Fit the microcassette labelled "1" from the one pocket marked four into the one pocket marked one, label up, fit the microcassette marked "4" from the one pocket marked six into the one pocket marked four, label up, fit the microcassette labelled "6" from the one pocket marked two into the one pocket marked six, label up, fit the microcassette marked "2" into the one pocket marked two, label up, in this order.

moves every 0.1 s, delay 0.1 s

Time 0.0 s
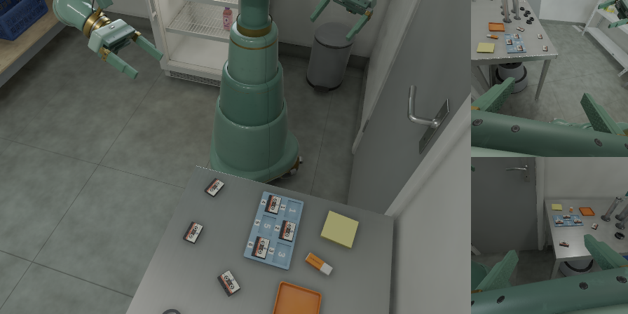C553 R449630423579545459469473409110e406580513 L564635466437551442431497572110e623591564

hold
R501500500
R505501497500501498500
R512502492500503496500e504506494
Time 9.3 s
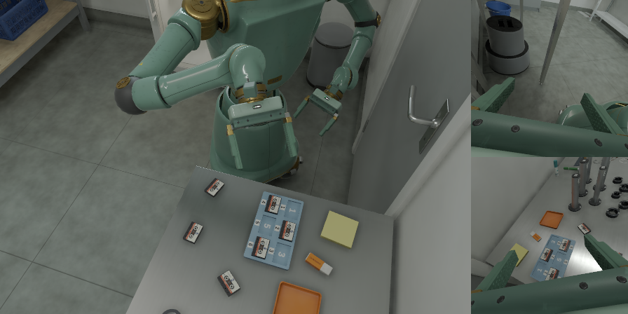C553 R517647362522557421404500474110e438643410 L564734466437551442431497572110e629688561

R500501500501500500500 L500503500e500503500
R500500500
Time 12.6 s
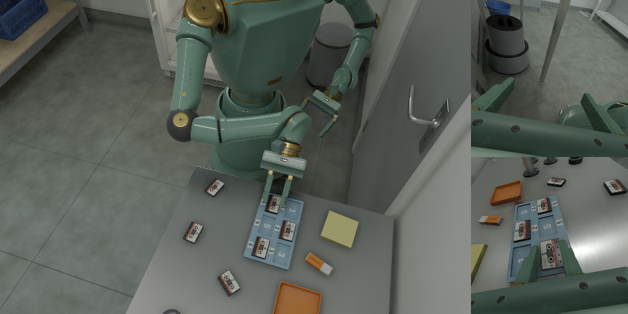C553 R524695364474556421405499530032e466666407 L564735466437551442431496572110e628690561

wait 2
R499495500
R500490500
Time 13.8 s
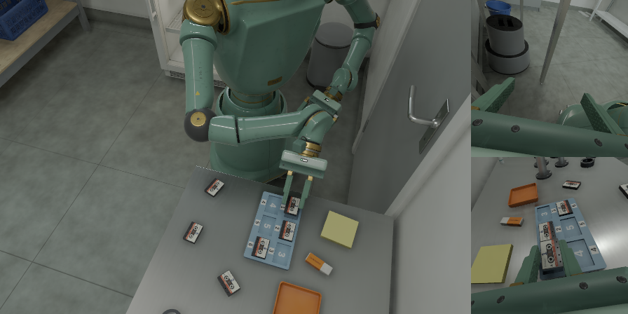C553 R536691360474556421405499531032e478664406 L564735466437551442431496572110e628690561

R500504500
hold
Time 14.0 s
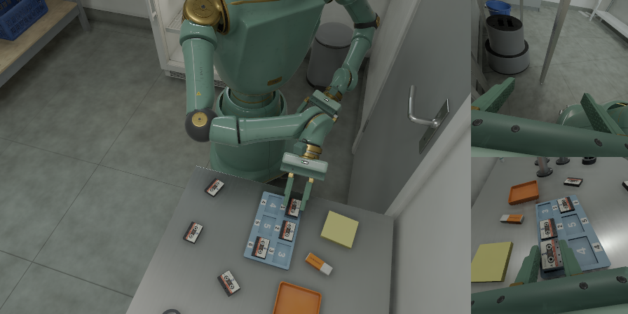C553 R536693360474556421405499530032e478665406 L564735466437551442431496572110e628690561

hold
hold
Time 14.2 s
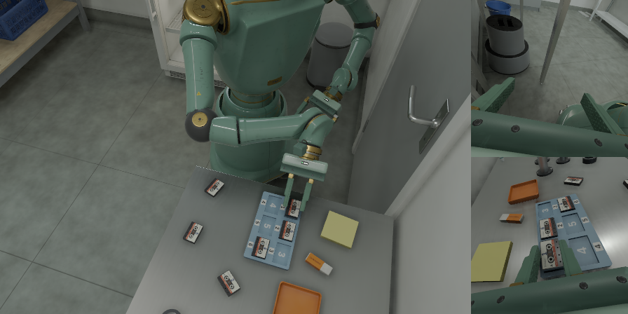C553 R536693360474556421405499530032e478665406 L564735466437551442431496572110e628690561

hold
hold
R499499501
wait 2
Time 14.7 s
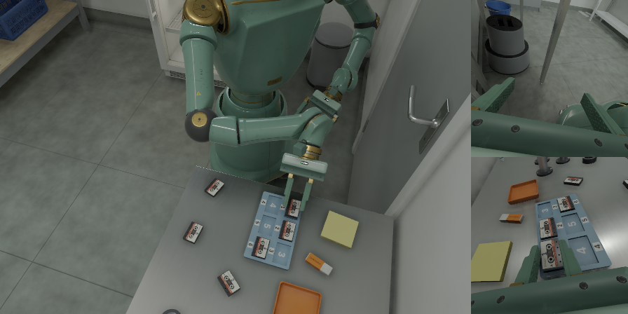C553 R536693360474556421405499530032e478665406 L564735466437551442431496572110e628690561

hold
R500501500
R500502500
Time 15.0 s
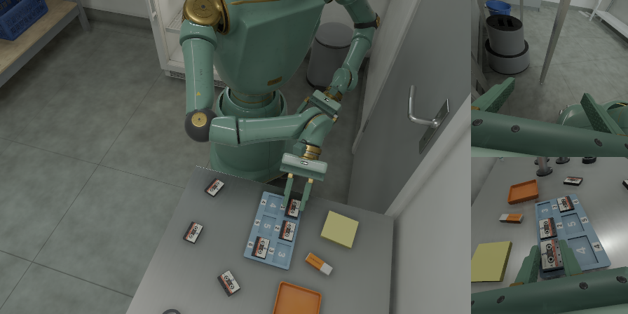C553 R536693360474556421405499530032e478665406 L564735466437551442431496572110e628690561

R500503500
R500504501
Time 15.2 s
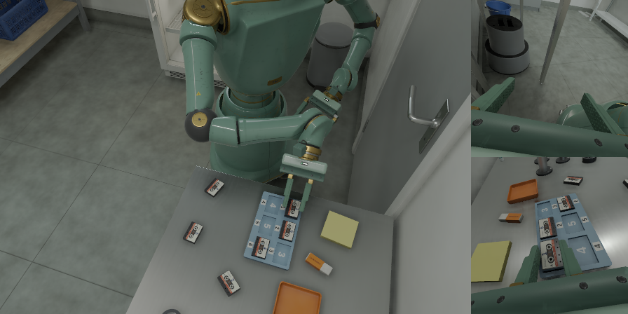C553 R536694360474556421405499530032e478665406 L564735466437551442431496572110e628690561

R500503501
R500502500
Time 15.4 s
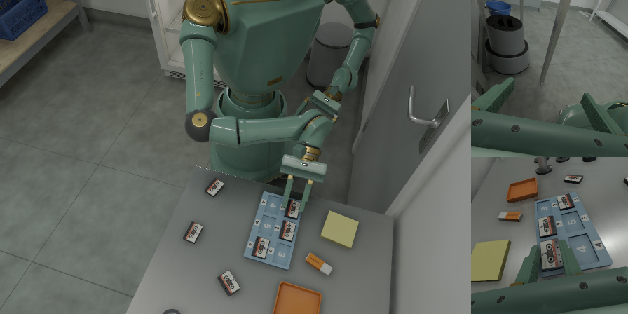C553 R536695360474556421405499530032e478665406 L564735466437551442431496572110e628690561

R500501500
hold
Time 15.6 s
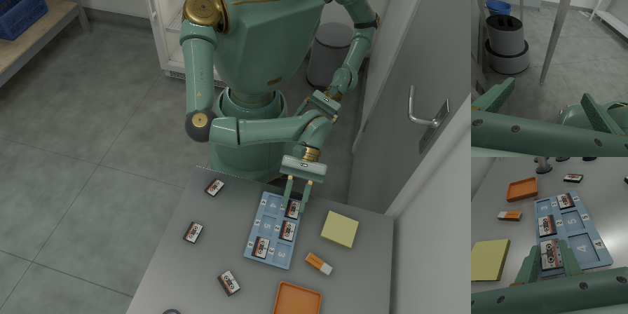C553 R536695360474556421405499530032e478665406 L564735466437551442431496572110e628690561

hold
R500500500500500500511
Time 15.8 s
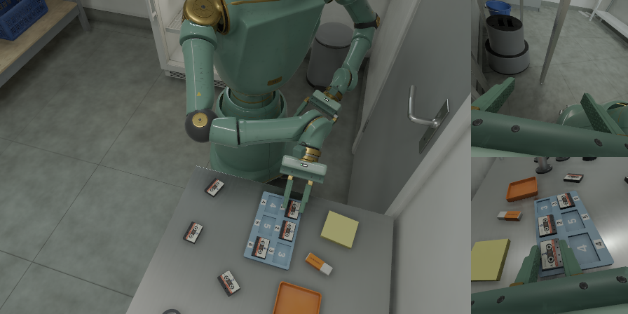C553 R536695360474556421405499530032e478665406 L564735466437551442431496572110e628690561

hold
hold
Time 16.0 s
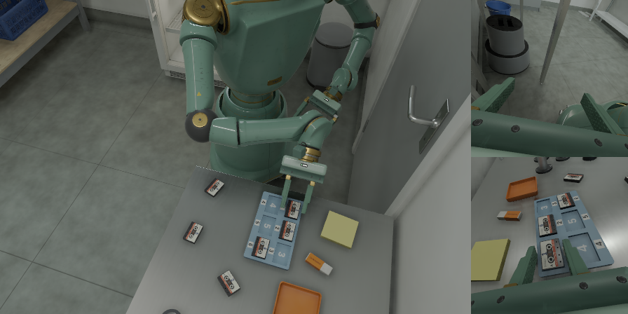C553 R536696360474556421405499530043e478665406 L564735466437551442431496572110e628690561

R499499501
hold
hold
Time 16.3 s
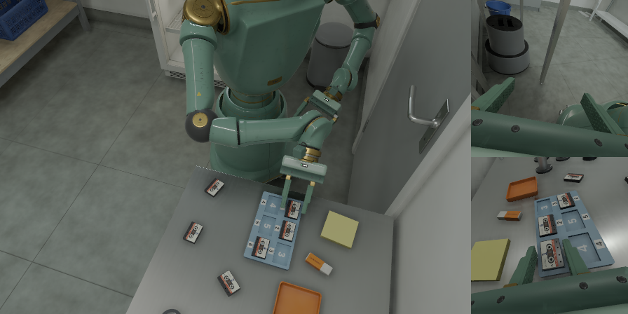C553 R536696360474556421405499530043e478665406 L564735466437551442431496572110e628690561

hold
R500492500
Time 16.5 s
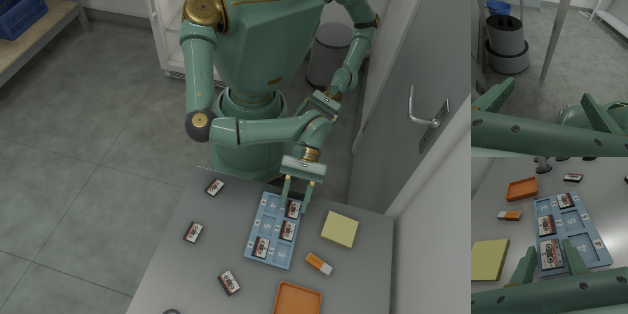C553 R536696360474556421405499530043e478665406 L564735466437551442431496572110e628690561

R499485499e499493497
R493478492e493488494
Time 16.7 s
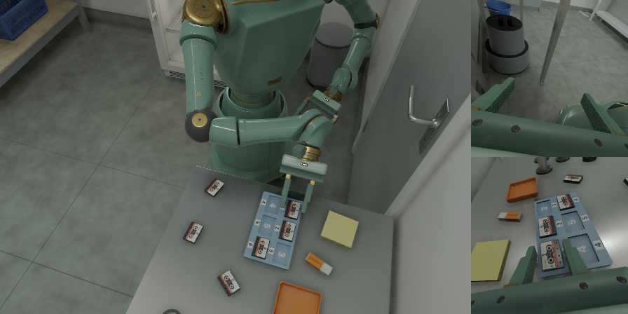C553 R536694360474556421405499530043e478665406 L564735466437551442431496572110e628690561

R486478484e487485494
R477484474e479484494
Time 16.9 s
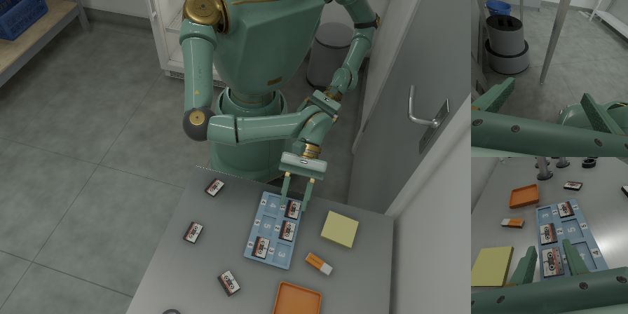C553 R534689357474556421405499530043e477663405 L564735466437551442431497572110e628690561

R471493467499500500500e474484496
R467498463
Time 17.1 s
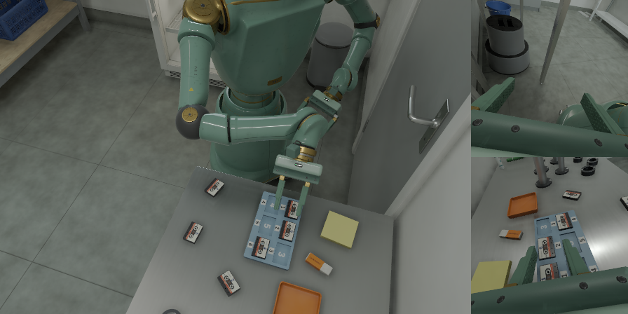C553 R529686351474556421405499531043e473659404 L564735466437551442431496572110e628690561

R468499463
R471502468
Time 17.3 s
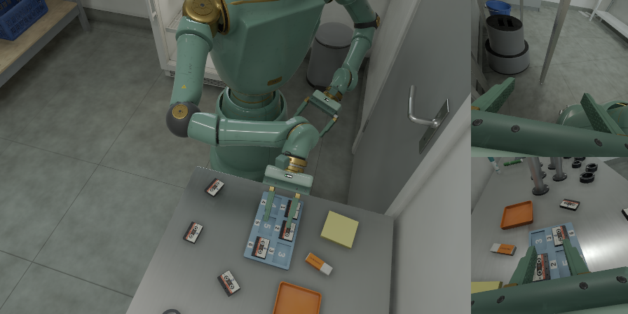C553 R522686344474555421405499531043e467656403 L564735466437551442431496572110e628689561

R477507474
R486511484
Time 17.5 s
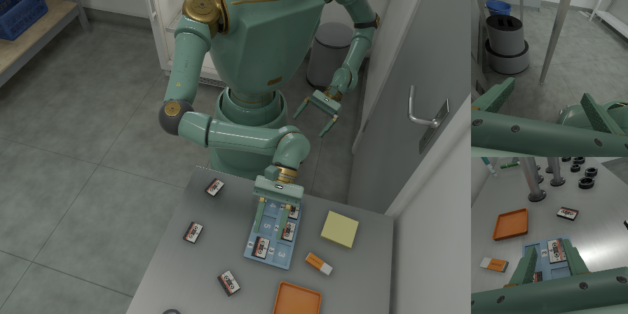C553 R517687337474555421405499531043e463654403 L564735466437551442431496572110e628689561

R494512494499499500500
R499508500
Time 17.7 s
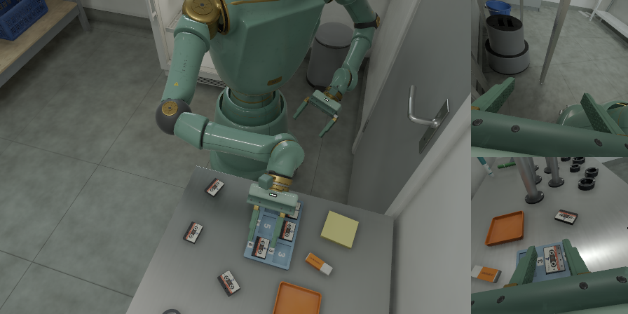C553 R514690334474555421405499531043e461654404 L564735466437551442431496572110e628690561

R500503501
hold
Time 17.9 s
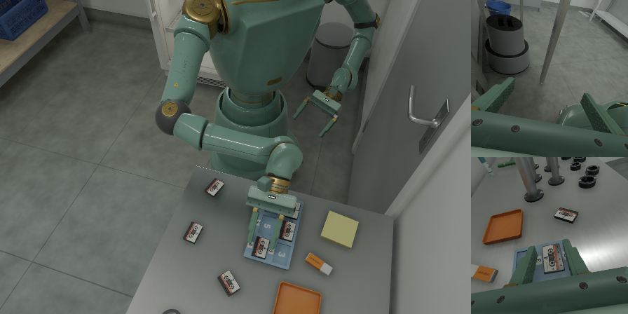C553 R514691334475555420405499530043e461655404 L564735466437551442431496572110e628690561

hold
R500504500
R500507501
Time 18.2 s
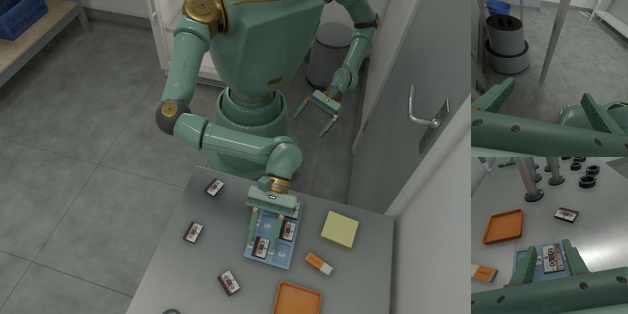C553 R514691334475555420405499530043e461655404 L564735466437551442431496572110e628690561

R500509501
R500508501
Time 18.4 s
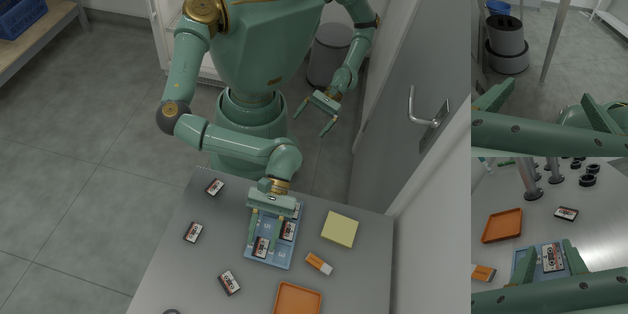C553 R514693334475555420405499530043e461656404 L564735466437551442431496572110e628690561

R500505501
hold
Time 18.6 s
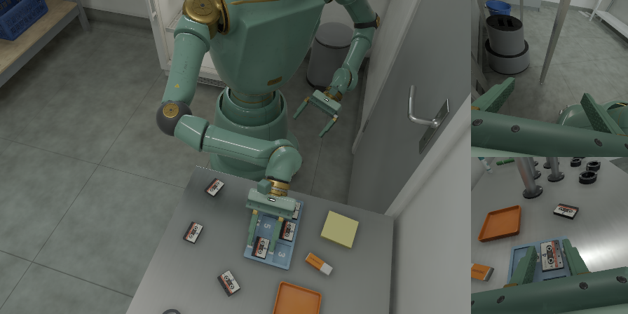C553 R514695334475555420405499530043e461656404 L564735466437551442431496572110e628690561

hold
R500500500500500500495
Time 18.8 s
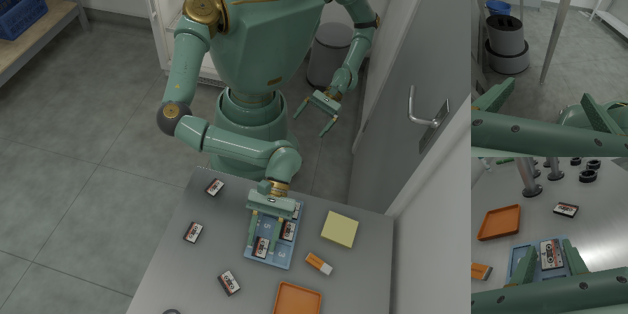C553 R514695334475555420405499530043e461657404 L564735466437551442431496572110e628690561

hold
R500500501500500500495
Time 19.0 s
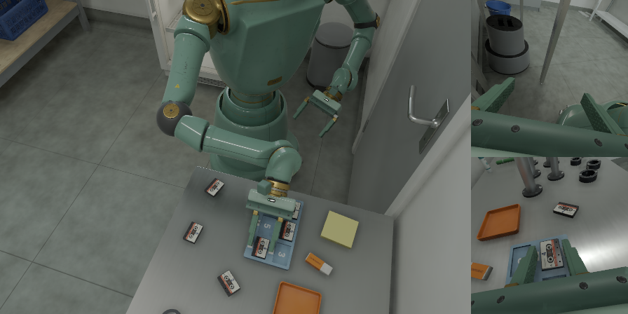C553 R514695334475555420405499530038e461657404 L564735466437551442431496572110e628690561

hold
R500499500500500500495
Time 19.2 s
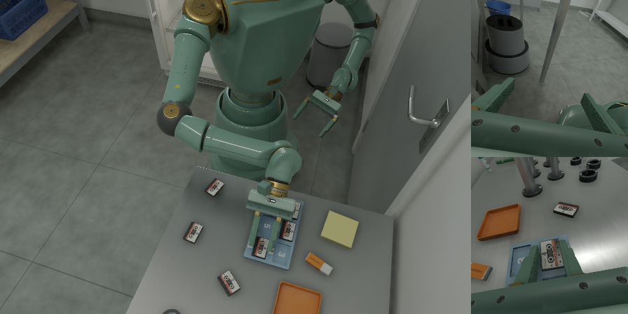C553 R514696334475555420405499530033e461657404 L564735466437551442431496572110e628690561

hold
R500500500500500500495
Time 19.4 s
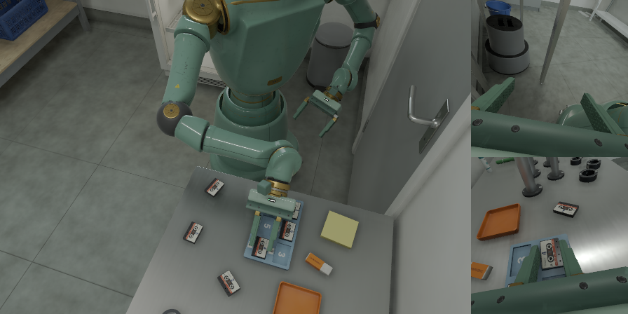C553 R514696334475555420405499530032e461657404 L564735466437551442431496572110e628690561

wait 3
R500494501
R500487502
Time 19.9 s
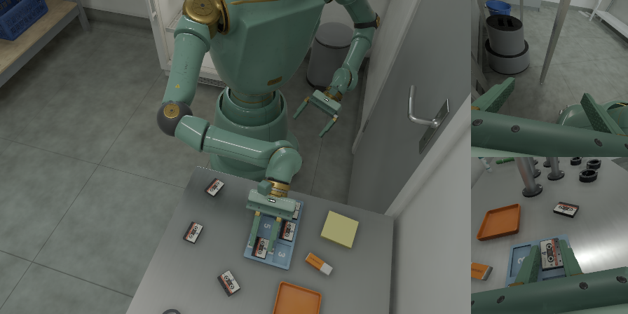C553 R514696334475555420405499530032e461657404 L564735466437551442431496572110e628689561

R502480509
R506479520
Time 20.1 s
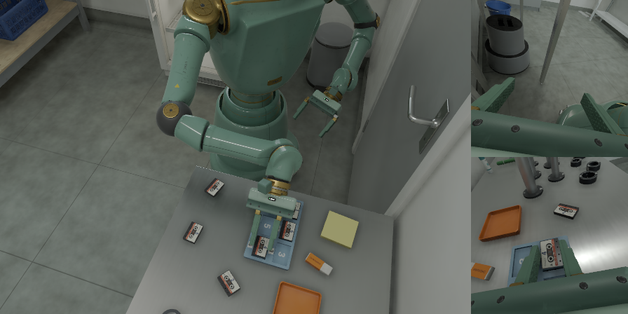C553 R514693335475555420405499530032e461656404 L564735466437551442431496572110e628690561

R511485535e501501500
R514493547500501500500e505508501
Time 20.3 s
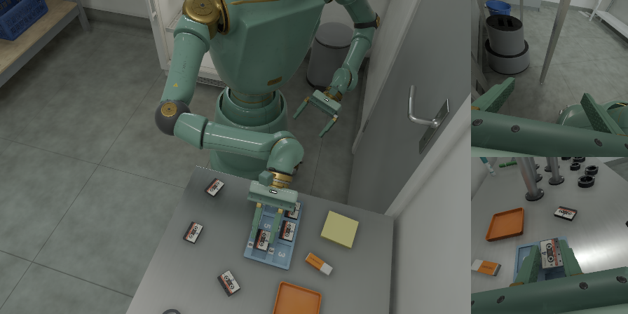C553 R516689338475555420404500530032e460655404 L564735466437551442431496572110e628690561

R516498552e509514503
R516501549
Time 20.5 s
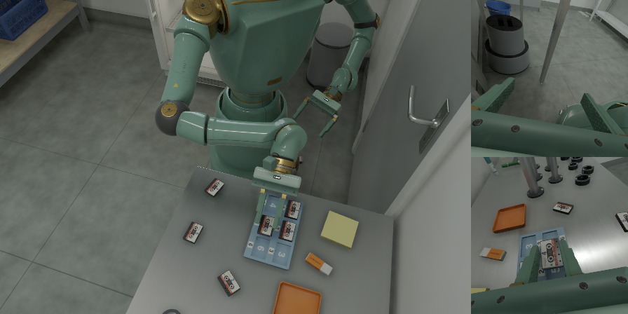C553 R518687348475555420404500530032e461657404 L564735466437551442431496572110e628690561

R512508537
R507515523
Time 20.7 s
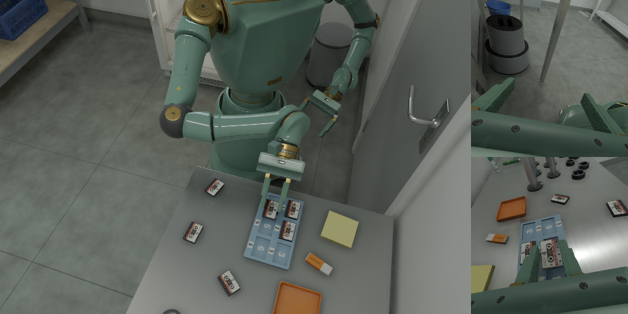C553 R522687358475555420405500530032e463660405 L564735466437551442431497572110e628689561

R503515510
R501511504
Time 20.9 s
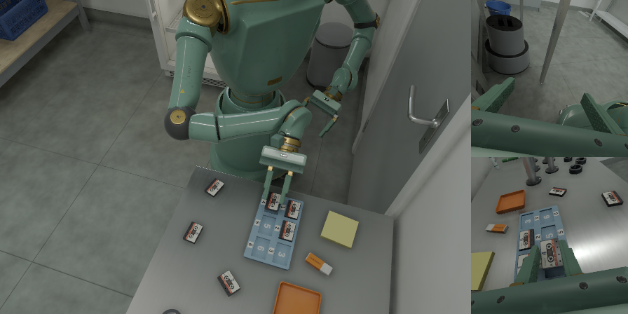C553 R523690363475555420405500530032e465664406 L564735466437551442431496572110e628690561

R500505501
hold
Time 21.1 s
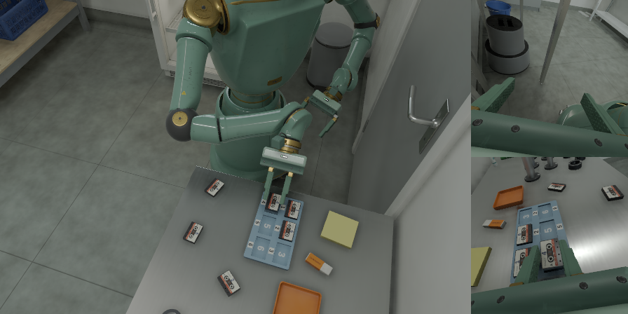C553 R524693364474555420405500530032e465665407 L564735466437551442431496572110e628690561

hold
hold
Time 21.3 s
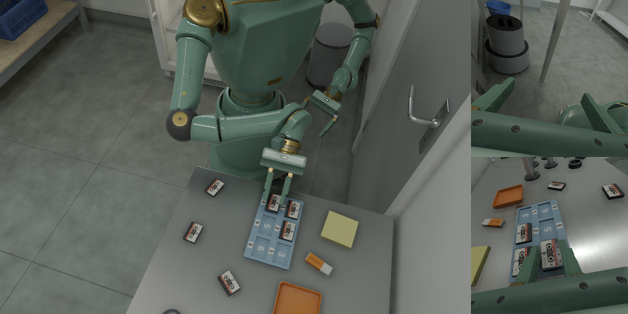C553 R524693364474555420405500530032e465665407 L564735466437551442431496572110e628690561

R500501500
R500502500
R500503500
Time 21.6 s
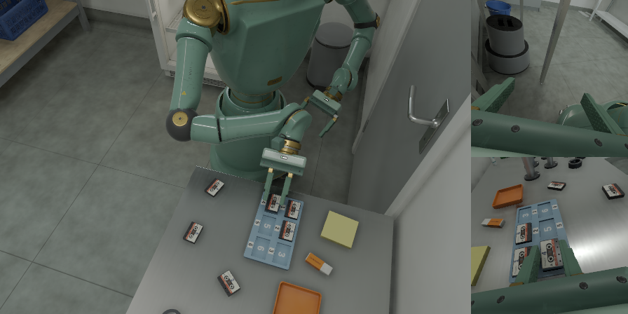C553 R524694364474555420405500530032e465665407 L564735466437551442431496572110e628690561

R500503500
R500503500
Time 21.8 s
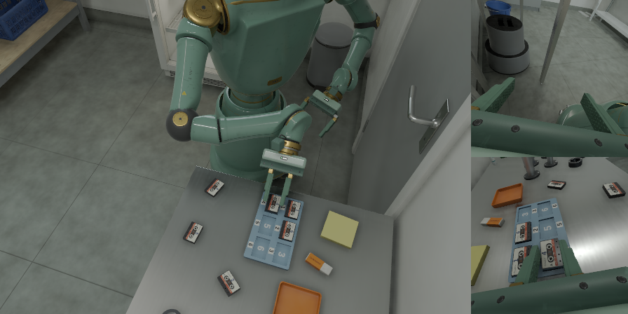C553 R524694364474555420405500530032e465665407 L564735466437551442431496572110e628690561

R500503500
R500502501
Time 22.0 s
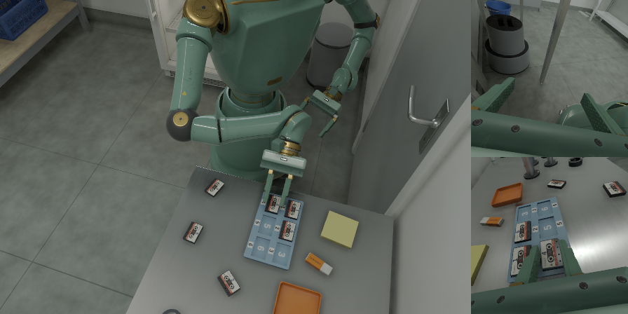C553 R524695364474555420405500530032e466665407 L564735466437551442431496572110e628690561

hold
hold
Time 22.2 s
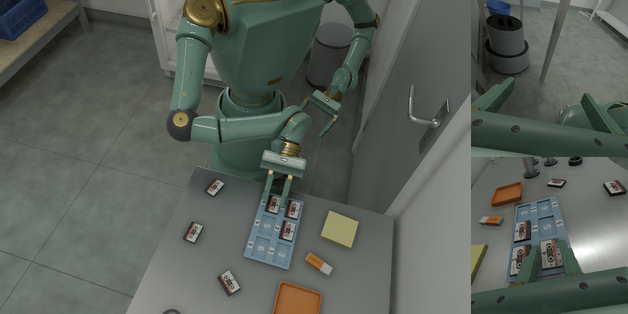C553 R524695364474555420405500530032e466665407 L564735466437551442431496572110e628690561

hold
R500500500500500500511
hold
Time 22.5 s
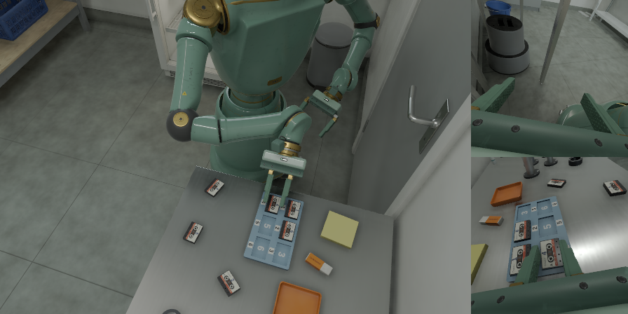C553 R524695364474555420405500530032e466665407 L564735466437551442431496572110e628690561

hold
hold
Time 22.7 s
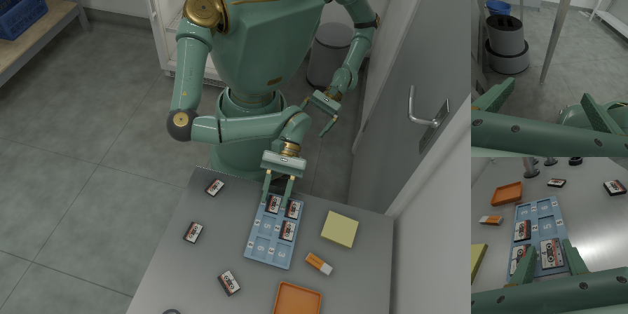C553 R524696364474555420405499530043e466665407 L564735466437551442431496572110e628690561

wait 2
R500491500
R501482497
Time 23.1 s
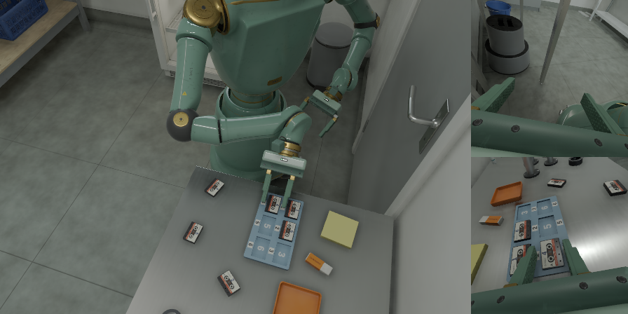C553 R524695364474555420405499530043e466665407 L564735466437551442431496572110e628690561

R506479484
R512483470
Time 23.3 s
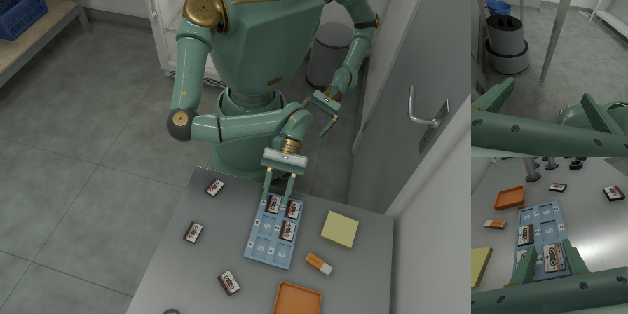C553 R524691363475555420405500530043e466665407 L564735466437551442431497572110e628690561

R516490460
R517498460
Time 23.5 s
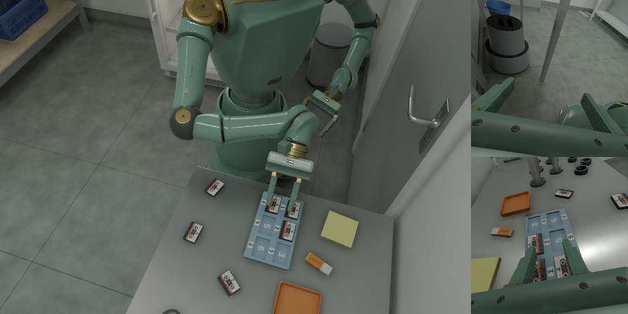C553 R527688355474555421405499531043e468661405 L564735466437551442431497572110e628690561

R512506472499499500500
R506511487
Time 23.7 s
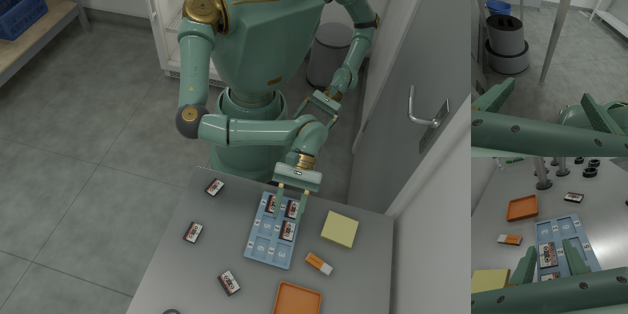C553 R530688347473555421405499531043e473659404 L564735466437551442431497572110e628690561

R502509496
hold
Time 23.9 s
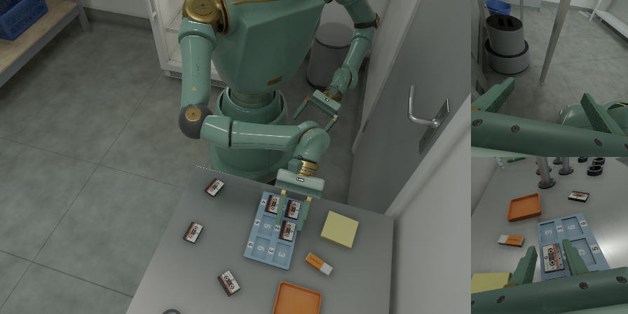C553 R531691345474554420405499531043e475658404 L564735466437551442431496572110e628690561

hold
hold
R500503500
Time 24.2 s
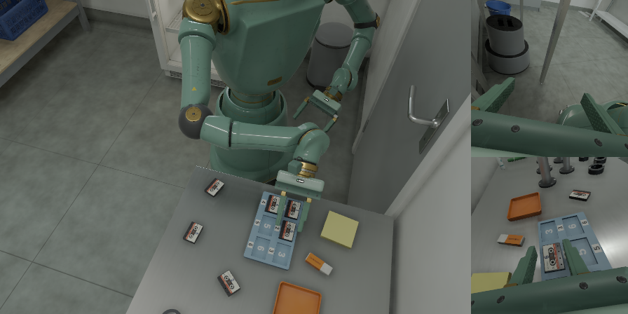C553 R531691345474554420405499530043e475659404 L564735466437551442431496572110e628690561

R500507500
R500509501
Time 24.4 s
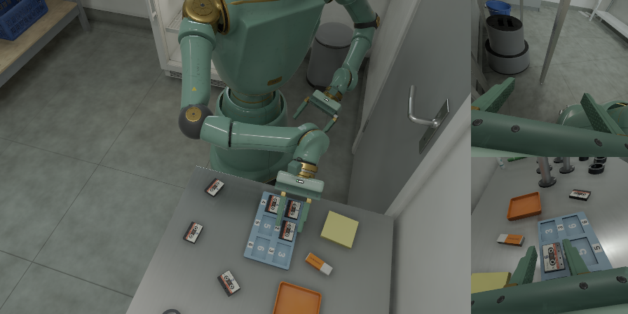C553 R531692345474554420405499530043e475659404 L564735466437551442431496572110e628690561

R499508501
hold
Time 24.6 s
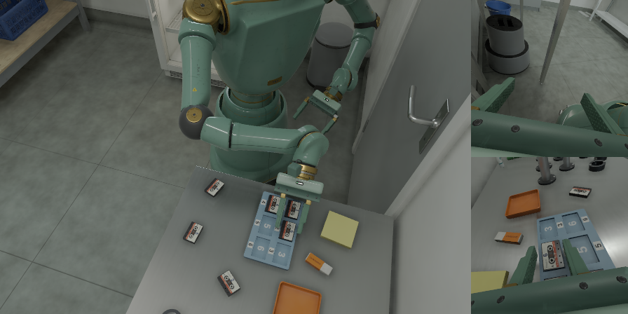C553 R532694345474554420405499530043e475660404 L564735466437551442431496572110e628690561

R499501500
hold
